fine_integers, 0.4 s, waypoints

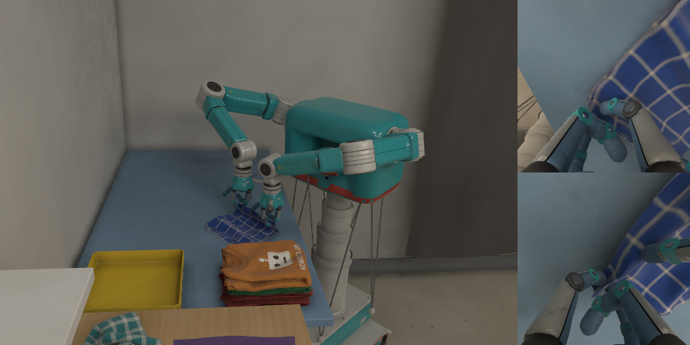R 402 -148 37, 2 0 -100, 100 -8 2, 2, tips 0 -6 122, -17 0 79, 0 10 123, -98 0 106. L 414 8 36, -5 1 -100, 100 -9 -5, 0, tips 0 3 120, -17 0 79, 0 -10 123, -98 0 106. Base. Camera 1446 894 786, -68 -63 -38, -69 72 4
40230,-14839,3725,23019,21181,246,179,0,-561,12182,-1728,0,7894,0,958,12321,-9805,0,10643,41430,783,3603,-22862,-20977,453,0,0,303,11987,-1708,0,7934,0,-1024,12339,-9830,0,10614,0,0,0

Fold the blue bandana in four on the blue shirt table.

41082,-14890,7249,23134,21193,181,0,0,26,11774,-1735,0,7954,0,157,11901,-9775,0,10636,42212,691,7347,-23067,-21171,-18,0,0,38,11892,-1731,0,7947,0,-76,11858,-9829,0,10613,-73,6,-13
